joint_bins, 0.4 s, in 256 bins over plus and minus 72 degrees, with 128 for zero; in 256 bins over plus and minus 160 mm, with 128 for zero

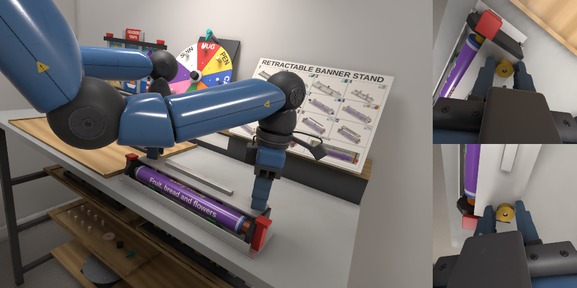R joints 34 27 80 0 -107 -147, 508 -499 996, 0 0 -100, 92 40 0, 32. L joints -43 43 52 0 -96 157, 513 -188 997, 0 0 -100, 92 40 0, 32. Torso joints 805. Base. Camera 52 -643 1258, 82 48 -32, 54 -83 15

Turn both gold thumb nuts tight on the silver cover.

128 128 129 128 128 116 41 128 128 128 128 128 140 40 128 128 128 128
